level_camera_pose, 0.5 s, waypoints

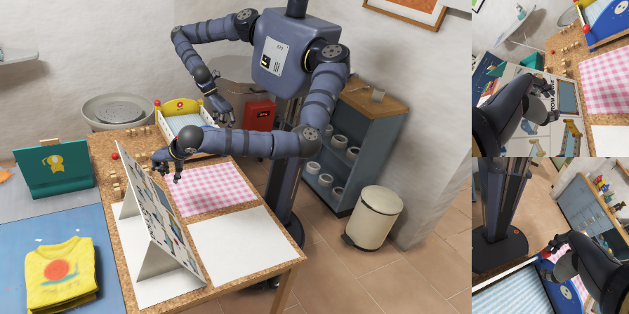R 20 701 1205, 1 100 -1, 89 -1 -45, 41, tips 14 18 124, 24 74 125, 6 74 124, -10 41 65, -21 39 60. L -132 665 795, 0 100 0, 74 0 -67, 36, tips 15 -21 124, 23 -72 126, 6 -72 125, -10 -40 66, -22 -39 60. Base. Camera 859, 6 58 81, 99 -11 0
R505675551501600499589499455041t500500500i500500500m500500500r500500500l500500500 L467666449500600500574500433036t500500500i500500500m500500500r500500500l500500500 B500500500

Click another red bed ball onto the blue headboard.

R504679551500600500589500454044i499502501m500503501r500499501 Lt500501500r500500499l501500499
